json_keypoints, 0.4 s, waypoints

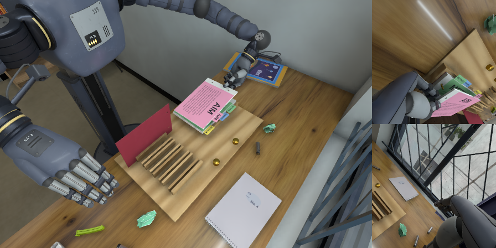R 460 -370 265, 18 1 -98, 98 8 18, 96, tips 15 -12 123, 21 106 124, 4 106 125, -13 107 122, -28 104 102. L 532 194 86, -36 -93 -11, -1 -12 99, 0, tips 14 -39 124, 24 -51 126, 6 -52 125, -10 -43 56, -22 -42 51. Camera 714 -415 630, -33 53 -78, 87 50 -3
{"right": {"points": [439.0, -372.0, 382.7, 403.1, -375.1, 254.3, 516.9, -365.3, 274.7], "thumb": [14.9, -12.0, 123.1], "index": [21.1, 105.6, 124.2], "middle": [4.0, 106.3, 125.3], "ring": [-12.5, 106.7, 121.6], "little": [-28.1, 104.4, 102.2]}, "left": {"points": [574.7, 305.3, 99.4, 531.5, 192.9, 95.9, 531.8, 195.2, 76.0], "thumb": [14.4, -39.1, 124.1], "index": [24.2, -50.7, 125.9], "middle": [6.1, -52.2, 125.0], "ring": [-10.0, -42.9, 55.9], "little": [-21.8, -41.6, 51.2]}}

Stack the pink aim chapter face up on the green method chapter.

{"right": {"points": [438.5, -371.9, 382.9, 402.7, -375.2, 254.5, 516.5, -365.4, 275.0]}, "left": {"points": [568.1, 287.0, 141.0, 529.1, 185.7, 88.9, 532.5, 195.2, 71.6], "thumb": [21.9, -79.7, 99.1], "index": [17.3, -28.5, 114.7], "middle": [4.4, -32.0, 112.6], "ring": [-10.1, -43.2, 55.7], "little": [-21.3, -41.1, 51.5]}}
